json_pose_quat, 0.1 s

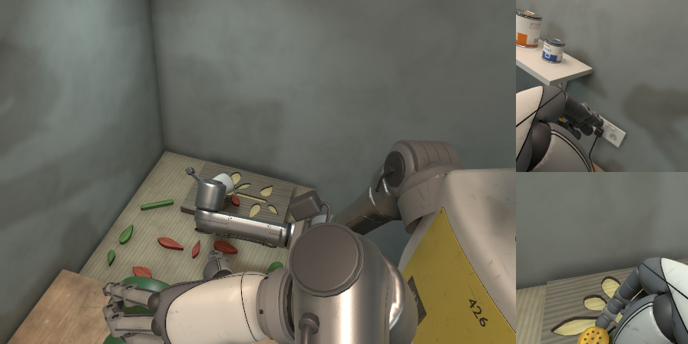R 437 -675 87, 37 -46 -81, -79 -62 -1, 17, tips 15 26 134, 16 70 135, 7 49 68, -11 47 60. L 511 -24 629, 34 -72 -60, -91 -42 0, 104, tips 9 10 133, 25 -112 135, 6 -113 135, -11 -113 131. Camera 475 233 1039, -15 -71 -69, -99 13 9
{"right": {"position": [0.437, -0.675, 0.087], "rotation": [0.132, 0.855, -0.417, 0.279], "gripper": 0.017, "thumb": [0.015, 0.026, 0.134], "index": [0.016, 0.070, 0.135], "middle": [0.007, 0.049, 0.068], "ring": [-0.011, 0.047, 0.060]}, "left": {"position": [0.511, -0.024, 0.629], "rotation": [0.241, 0.756, -0.479, 0.375], "gripper": 0.104, "thumb": [0.009, 0.010, 0.133], "index": [0.025, -0.112, 0.135], "middle": [0.006, -0.113, 0.135], "ring": [-0.011, -0.113, 0.131]}}

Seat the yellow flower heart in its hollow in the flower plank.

{"right": {"position": [0.391, -0.700, 0.077], "rotation": [0.141, 0.834, -0.473, 0.248], "gripper": 0.002, "thumb": [0.016, 0.039, 0.131], "index": [0.018, 0.058, 0.132], "ring": [-0.011, 0.046, 0.061]}, "left": {"position": [0.512, -0.024, 0.629]}}
